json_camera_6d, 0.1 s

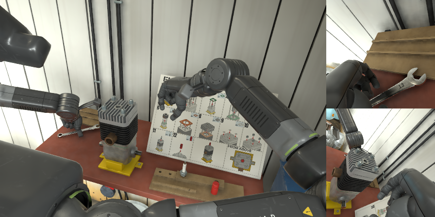R 14 7 683, -23 72 66, -64 -62 45, 16, tips 15 25 124, 15 69 125, 7 43 74, -10 41 66, -21 40 59. L -350 98 1018, 4 83 56, 45 48 -75, 18, tips 16 -23 106, 17 -69 108, 6 -43 74, -10 -40 66, -22 -39 59. Base. Camera 633, 5 -85 -52
{"right": {"position": [0.014, 0.007, 0.683], "rotation": [-0.730, 0.323, -0.603, -0.645, -0.619, 0.448], "gripper": 0.016, "thumb": [0.015, 0.025, 0.124], "index": [0.015, 0.069, 0.125], "middle": [0.007, 0.043, 0.074], "ring": [-0.010, 0.041, 0.066], "little": [-0.021, 0.040, 0.059]}, "left": {"position": [-0.350, 0.098, 1.018], "rotation": [0.893, -0.278, 0.353, 0.448, 0.482, -0.753], "gripper": 0.018, "thumb": [0.016, -0.023, 0.106], "index": [0.017, -0.069, 0.108], "middle": [0.006, -0.043, 0.074], "ring": [-0.010, -0.040, 0.066], "little": [-0.022, -0.039, 0.059]}, "base": [0.000, 0.000, 0.000]}

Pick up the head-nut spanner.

{"right": {"position": [0.013, 0.007, 0.683], "rotation": [-0.730, 0.323, -0.603, -0.644, -0.620, 0.448], "gripper": 0.016, "thumb": [0.015, 0.024, 0.124], "index": [0.015, 0.069, 0.125], "middle": [0.006, 0.043, 0.074], "ring": [-0.010, 0.041, 0.065], "little": [-0.021, 0.040, 0.059]}, "left": {"position": [-0.349, 0.100, 1.018], "rotation": [0.893, -0.278, 0.354, 0.448, 0.482, -0.753], "gripper": 0.016, "thumb": [0.017, -0.025, 0.106], "index": [0.017, -0.067, 0.108], "middle": [0.006, -0.043, 0.075], "ring": [-0.010, -0.040, 0.066], "little": [-0.021, -0.039, 0.060]}, "base": [0.000, 0.000, 0.000]}
